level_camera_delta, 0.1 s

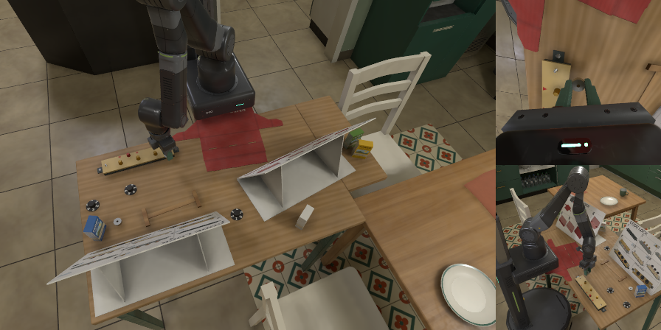R -254 912 620, 0 100 0, 60 0 -80, 23. Base. Camera 1770, 4 84 54, 100 -4 0

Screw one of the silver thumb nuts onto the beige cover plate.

R496495523500484501477
